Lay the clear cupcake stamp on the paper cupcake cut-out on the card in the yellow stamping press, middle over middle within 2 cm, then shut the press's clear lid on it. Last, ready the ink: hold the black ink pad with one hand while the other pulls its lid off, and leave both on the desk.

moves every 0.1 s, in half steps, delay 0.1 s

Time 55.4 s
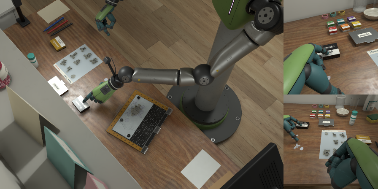C561 R466838521523583450409501459000t521544580i517548624m506544574r490540566l478538559e511748614 L454864449462588528568506573072t515512623i516393623m506457574r490460566l479461560e573814448

L501504501i499508502
Li499509502
Li499510503
Lt500496501i499511503
L501500501t500490502i499512502
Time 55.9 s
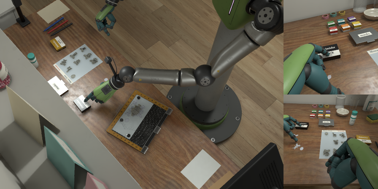C561 R466838521523583450409501459000t521544580i517548624m506544574r490540566l478538559e511748614 L454864449462588528568506573069t515512623i516398624m506457574r490460566l479461560e574815448

L501490501503500497500i499508501
L496482490504498499500t500493501
L487476473507498501500t500496500i500501499
L479480449511498505500t500496500
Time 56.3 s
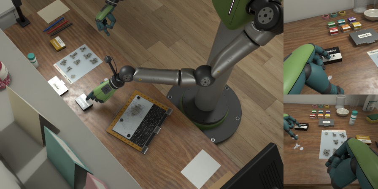C561 R466838521523583450409501459000t521544580i517548624m506544574r490540566l478538559e511748614 L454862449462588529567505574055t515502625i515408626m506457574r490460566l479461560e574814447

L471490427516496507500t500492501i500507501m500500499r500500499l500500499
L473498427516494507500t500499500i500499500m500499500r499500500
L478500442513496507500m500500501
L488500466507498504500m500500501l501500500
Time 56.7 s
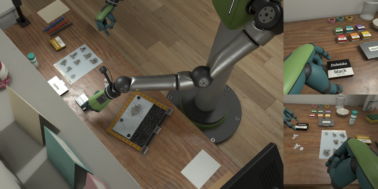C561 R466838521523583450409501459000t521544580i517548624m506544574r490540566l478538559e511748614 L449859435458583536565500576047t515496625i515411626m506456574r490460566l478461559e569809442

L494498486501498501500
Lr501500500
hold
hold
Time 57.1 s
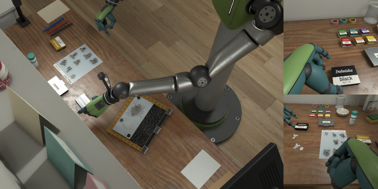C561 R466838521523583450409501459000t521544580i517548624m506544574r490540566l478538559e511748614 L447859431456581538564499577052t515499625i515407625m506456575r490460566l479461559e568806441

Rt499501504i499505502
Rt499496522i498521504
Rt496476540i497541503
Rt495452538i499550499l501500500
Rt496449520i500539495
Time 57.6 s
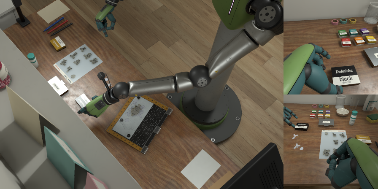C561 R466838521523583450409501459000t520540603i515566628m506544574r490540566l478538559e511748614 L447859431456581538564499577052t515499625i515407625m506456575r490460566l479461559e568806441

Rt498467503
Rt499485498
hold
hold
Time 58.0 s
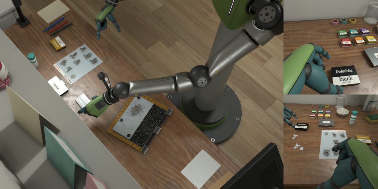C561 R466838521523583450409501459069t515489623i515601625m506544574r490540566l479538559e511748614 L447859431456581538564499577052t515499625i515407625m506456575r490460566l479461559e568806441

Rl500501500
hold
L499508504499504501500
L499520507499506501500
L497526509499506501500
L497528509500506503500
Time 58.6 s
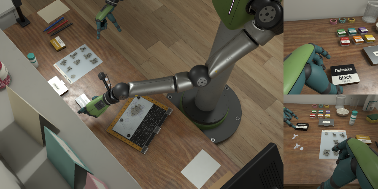C561 R466838521523583450409501459069t515488623i515601625m506544574r490540566l478539559e511748614 L447861432456581539566499575052t515499625i515407625m506456575r490460566l479461559e567806442

L497524506
L499520501
L500510500
hold
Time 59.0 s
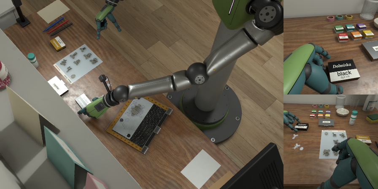C561 R466838521523583450409501459069t515488623i515601625m506544574r490540566l478539559e511748614 L446866433456581540568500573052t515499625i515407625m506456575r490460566l479461559e565804443

hold
hold
L500502500
L500504500
L499508501
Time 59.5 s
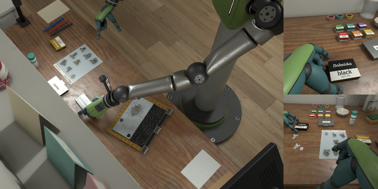C561 R466838521523583450409501459069t515488623i515601625m506544574r490540566l478539559e511748614 L447867433456581540568500573052t515499625i515407625m506456575r490460566l479461559e565804444

L499510501
L500500500
Lt499499500
hold
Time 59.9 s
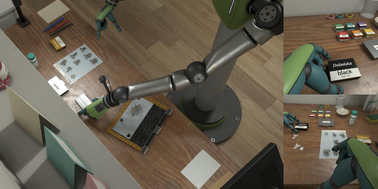C561 R466838521523583450409501459069t515488623i515601625m506544574r490540566l478539559e511748614 L446868433457581540568500573052t516499625i515407625m506456575r490460566l479461559e564804444

hold
Lt499499500
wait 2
Li500501500
Lt500491501i501509501m500500498r500500499l500500499
L500502500t500481500i501519500m500500497r500500497l500500498
Lt501467497i502532497m500500497l500500497
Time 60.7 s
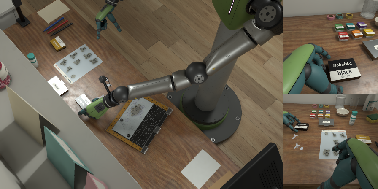C561 R466838521523583450409501459069t515488623i515601625m506544574r490540566l478539559e511748614 L446867433456581540568500573050t515498625i515410626m506456574r490460566l479461559e564804444

Lt502458490i504539489m500500497r500500497
Lt502459487i504537487m500500497r500500497l501499498
Lt503457485i505540484m500500497l501499498
Lt502457485m500500497r499500497l501499498
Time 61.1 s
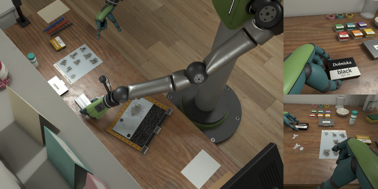C561 R466838521523583450409501459069t515488623i515601625m506544574r490540566l478539559e511748614 L446868433456581540568500573029t517485625i515424625m506456570r491460562l479461556e564804444

Lm500500497l500500498
Lm500500497r500500497l500500498
hold
Lm500500497r500499498l500499498
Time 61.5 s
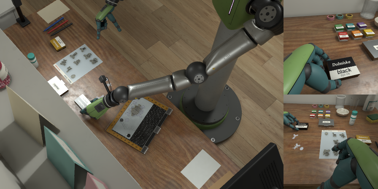C561 R466838521523583450409501459069t515488623i515601625m506544574r490540566l478539559e511748614 L446867433456581540568501573029t517484625i514424625m506456566r490460559l479460553e564804444

Rt500505501i500501500
R501502496t500509501i500495500 L501496501
R505504489t500509501i500491500 L504486504t501457485m500499499r500499499l500499499
R511510477t500507501i500496500 L507472507t500462488i506536488
R515516467i500498500 L513464513500502500500t499470492i505528492m500499498r500499498l500499499
